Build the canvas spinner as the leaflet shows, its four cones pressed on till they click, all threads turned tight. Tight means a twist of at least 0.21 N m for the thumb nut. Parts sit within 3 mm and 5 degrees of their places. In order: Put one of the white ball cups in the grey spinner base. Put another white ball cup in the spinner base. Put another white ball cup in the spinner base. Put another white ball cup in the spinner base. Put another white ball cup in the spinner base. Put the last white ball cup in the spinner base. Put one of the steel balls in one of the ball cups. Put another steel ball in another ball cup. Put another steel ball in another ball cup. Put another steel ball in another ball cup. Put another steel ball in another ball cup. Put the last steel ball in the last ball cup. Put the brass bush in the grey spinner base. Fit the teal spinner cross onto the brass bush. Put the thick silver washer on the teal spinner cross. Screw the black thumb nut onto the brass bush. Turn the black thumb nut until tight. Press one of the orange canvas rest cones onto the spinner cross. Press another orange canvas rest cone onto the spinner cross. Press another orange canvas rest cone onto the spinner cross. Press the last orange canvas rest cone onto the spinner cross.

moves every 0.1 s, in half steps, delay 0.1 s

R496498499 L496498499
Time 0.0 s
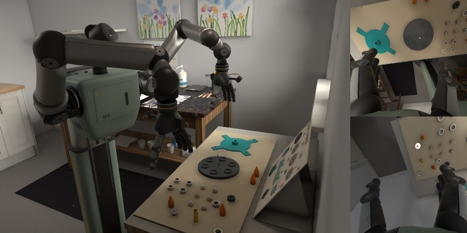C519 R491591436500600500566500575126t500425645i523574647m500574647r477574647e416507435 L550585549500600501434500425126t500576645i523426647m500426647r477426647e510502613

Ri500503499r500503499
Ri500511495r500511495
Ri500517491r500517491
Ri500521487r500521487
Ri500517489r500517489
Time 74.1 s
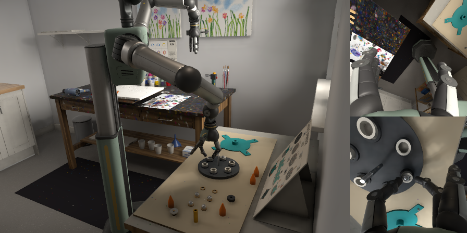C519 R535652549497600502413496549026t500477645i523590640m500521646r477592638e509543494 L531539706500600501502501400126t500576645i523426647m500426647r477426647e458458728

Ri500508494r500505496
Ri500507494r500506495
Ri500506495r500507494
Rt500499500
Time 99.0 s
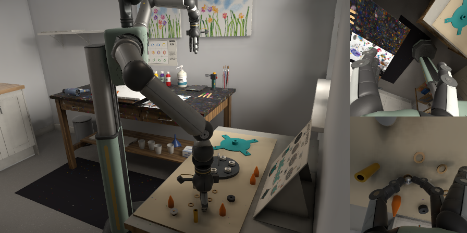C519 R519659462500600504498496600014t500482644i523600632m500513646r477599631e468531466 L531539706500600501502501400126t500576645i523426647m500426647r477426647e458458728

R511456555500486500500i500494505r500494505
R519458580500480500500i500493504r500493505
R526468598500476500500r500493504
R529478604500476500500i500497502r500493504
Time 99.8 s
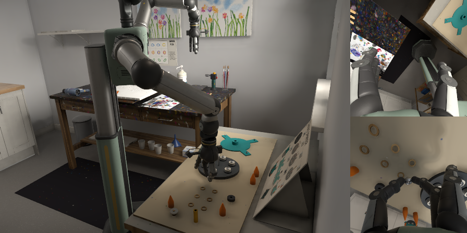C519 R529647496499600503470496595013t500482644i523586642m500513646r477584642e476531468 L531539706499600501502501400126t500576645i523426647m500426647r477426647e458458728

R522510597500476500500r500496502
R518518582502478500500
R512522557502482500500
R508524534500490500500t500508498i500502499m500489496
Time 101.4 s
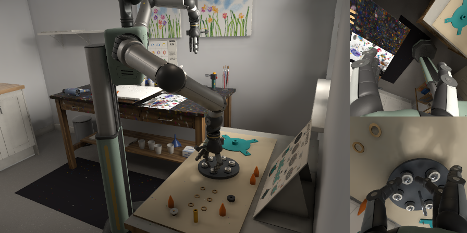C519 R536652520498600504449496586027t500477645i523593637m500521646r477593637e493538479 L531539706500600501502501400126t500576645i523426647m500426647r477426647e458458728

hold
Ri500504496
Ri500504496
hold
R496496501i500507494
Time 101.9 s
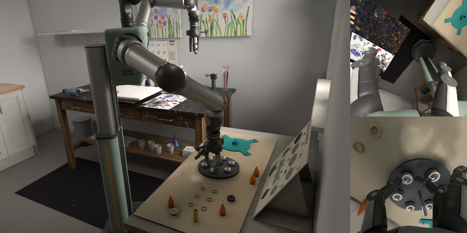C519 R536652520498600504449496586027t500477645i523597634m500521646r477602630e493538479 L531539706500600501502501400126t500576645i523426647m500426647r477426647e458458728

R495480495
R493464484i500505495r500500499
R483458458i500502498
R473458432r500501499
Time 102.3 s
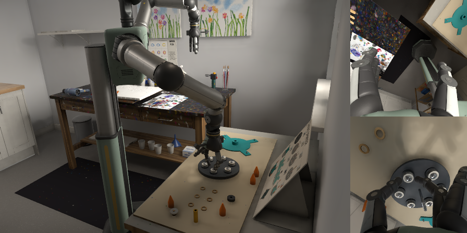C519 R535648518498600504449496586027t500477645i523602630m500521646r477602630e491535476 L531539706499600501502501400126t500576645i523426647m500426647r477426647e458458728

R466468415r500504496
R465476407r500504496
R465484409
R465488409r500502498
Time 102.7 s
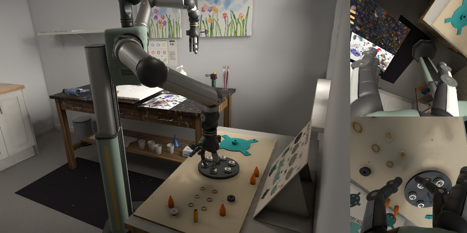C519 R529641500498600504449496586027t500477645i523603629m500521646r477600631e477529468 L531539706500600501502501400126t500576645i523426647m500426647r477426647e458458728

R465492407
R465494407
R464498404
R464502404
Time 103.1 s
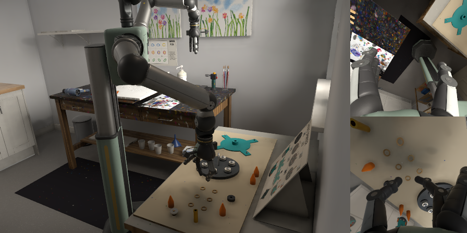C519 R522639479498600503448496586027t500477645i523603629m500521646r477599632e463525464 L531539706500600501502501400126t500576645i523426647m500426647r477426647e458458728

R463506406
R465510409
R470516418
R475522435500500500500
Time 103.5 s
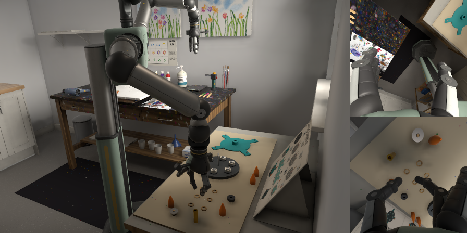C519 R514640457498600504448496586027t500477645i523603629m500521646r477599632e456523462 L531539706500600501502501400126t500576645i523426647m500426647r477426647e458458728

R482524454
R488524476
R493514493
hold
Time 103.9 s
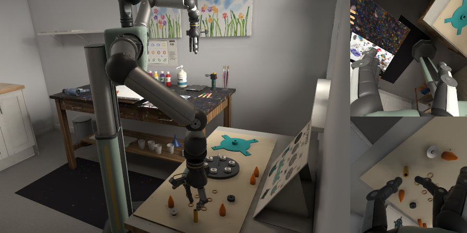C519 R511645446498600504448495586027t500477645i523603629m500521646r477599632e456525463 L531539706500600501502501400126t500576645i523426647m500426647r477426647e459458728

R497500504
hold
hold
hold
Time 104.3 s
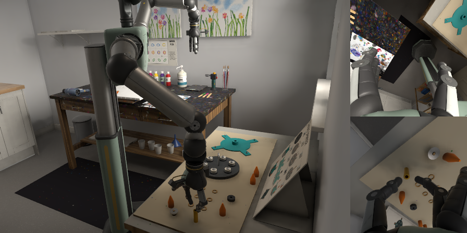C519 R510646446498600504448496586027t500477645i523603629m500521646r477599632e456525463 L531539706500600501502501400126t500576645i523426647m500426647r477426647e458458728

hold
R499500504
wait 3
R498514502
R500528500
R500528502
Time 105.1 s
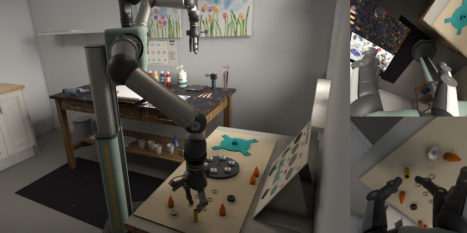C519 R511647446498600504448496586027t500477645i523603629m500521646r477599632e457525463 L531539706500600501502501400126t500576645i523426647m500426647r477426647e458458728

R497522504t500501500m500499500
R495512503t500504500m500496500
R497506504
Rt500504500m500496500
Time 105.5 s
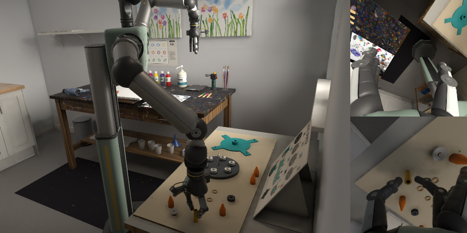C519 R511652445498600504448496586025t500478645i523603629m500520646r477599632e460527463 L531539706499600501502501400126t500576645i523426647m500426647r477426647e458458728

Rt500504500m500496500
Rt500504500m500496500
Rt500504500m500496500
Rt500501500m500498500
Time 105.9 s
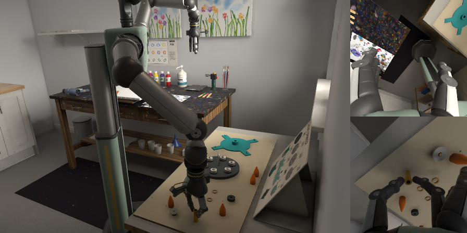C519 R511652445498600504448496586016t500482645i523603629m500515646r477599632e460528464 L531539706500600501502501400126t500576645i523426647m500426647r477426647e458458728

Rt500505498i500497503m500492497r500502499
R497496504t500509496i500494505m500485493r500498501
R497478506t500512495i500494505m500482492r500495504
R498456510i500494505r500494505
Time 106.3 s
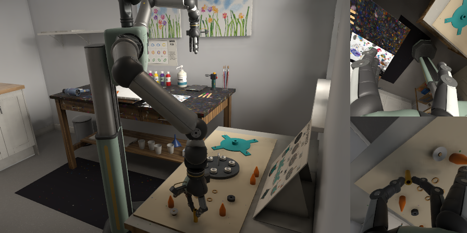C519 R511652446498600504448496586011t500484644i523599632m500513645r477598633e460528463 L531539706500600501502501400126t500576645i523426647m500426647r477426647e459458728

R505436527i500494505r500494505
R516426549t500510497i500494505m500487495r500493505
R522432571t500511496i500493505m500485494
R528446584m500484493
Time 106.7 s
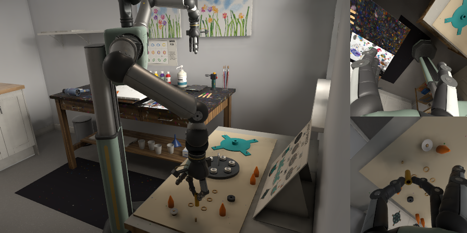C519 R513637453498600503448496586011t500484644i523593638m500513646r477591639e454523462 L531539706500600501502501400126t500576645i523426647m500426647r477426647e458458728

R533458591t500511495m500483492r500497502
R534466595i500498501r500496502
R534474597
R534476599t500511496i500498501
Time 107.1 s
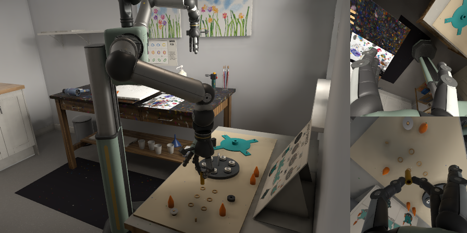C519 R521628472498600503448496586010t500485644i523588640m500513646r477586641e456522462 L531539706499600501502501400126t500576645i523426647m500426647r477426647e459458728

R532480597t500507498i500496502m500488496r500496502
R536484600t500504499m500493498r500496502
R535488601i500497502e562510517
R536490600i500497501
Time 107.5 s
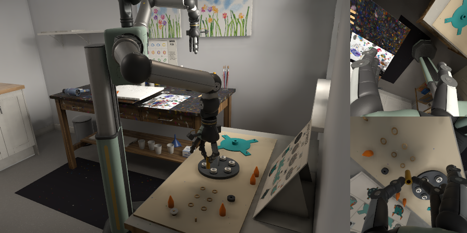C519 R529624494498600504448496586011t500484645i523584642m500513646r477582643e467525465 L531539706500600501502501400126t500576645i523426647m500426647r477426647e458458728

R536494600i500498501r500498501
R533498601
R534502599i500498501r500499500
R534506597e572506541
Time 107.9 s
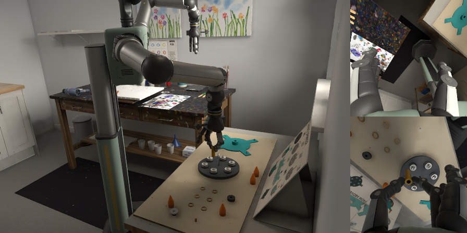C519 R537623515498600504449496586012t500484645i523582643m500513646r477580644e483528471 L531539706500600501502501400126t500576645i523426647m500426647r477426647e458458728

R530512586e564496540
R526516573
R515522553
R507524530
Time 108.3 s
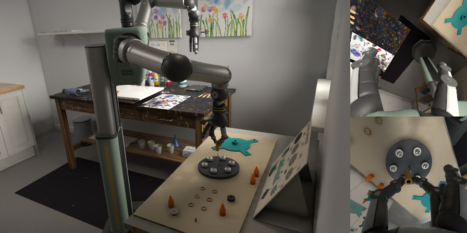C519 R544626533497600504448495586012t500484645i523581644m500513646r477580644e499529481 L531539706500600501502501400126t500576645i523426647m500426647r477426647e458458728

R502516514
hold
hold
hold
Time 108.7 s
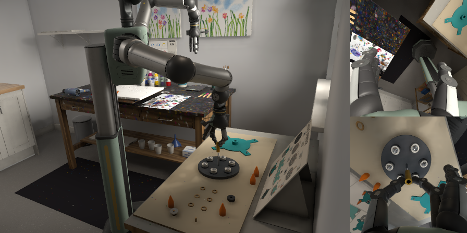C519 R544629535498600504449495586012t500484645i523580644m500513646r477580644e502531484 L531539706500600501502501400126t500576645i523426647m500426647r477426647e458458728

R499504504
R500508502
R498512502
R498516502
